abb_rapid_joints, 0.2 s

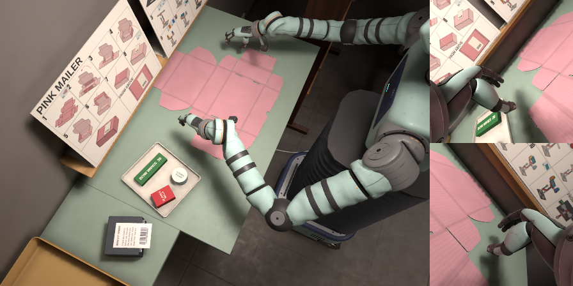R joints 38 26 -24 79 35 -61 40, 635 -186 70, 25 4 -97, 96 15 25, 42, tips 13 12 105, 18 67 106, 4 67 105. L joints 39 46 -31 93 52 -65 49, 601 246 120, 21 -4 -98, -96 16 -21, 50, tips 13 -11 105, 17 -74 106, 4 -72 105. Torso joints 300. Base. Camera 313 684 1178, 17 -36 -92, -90 -44 1
T_ROB_R: MoveAbsJ [38.5,26.0,-23.9,79.1,34.7,-60.7,40.1], vmax, fine, tool0;
T_ROB_R: g_MoveTo 42.4;
T_ROB_R: Set_thumb [12.8,11.9,104.6];
T_ROB_R: Set_index [17.6,66.9,105.5];
T_ROB_R: Set_middle [3.6,66.9,105.3];
T_ROB_L: MoveAbsJ [39.2,46.4,-31.3,92.8,51.6,-64.5,48.7], vmax, fine, tool0;
T_ROB_L: g_MoveTo 49.6;
T_ROB_L: Set_thumb [13.0,-11.0,104.8];
T_ROB_L: Set_index [17.5,-74.3,106.2];
T_ROB_L: Set_middle [3.6,-72.1,105.2];
Set_torso [299.9];
Set_base [0.0,0.0,0.0];

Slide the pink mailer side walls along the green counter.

T_ROB_R: MoveAbsJ [38.7,24.1,-25.5,71.3,30.6,-51.5,37.4], vmax, fine, tool0;
T_ROB_R: g_MoveTo 35.8;
T_ROB_R: Set_thumb [12.8,10.9,104.6];
T_ROB_R: Set_index [17.6,65.9,105.5];
T_ROB_R: Set_middle [3.6,65.9,105.4];
T_ROB_L: MoveAbsJ [41.7,40.6,-33.4,85.7,46.1,-58.5,45.7], vmax, fine, tool0;
T_ROB_L: g_MoveTo 44.8;
T_ROB_L: Set_thumb [13.0,-13.0,104.8];
T_ROB_L: Set_index [17.5,-69.3,105.2];
T_ROB_L: Set_middle [3.6,-67.1,105.2];
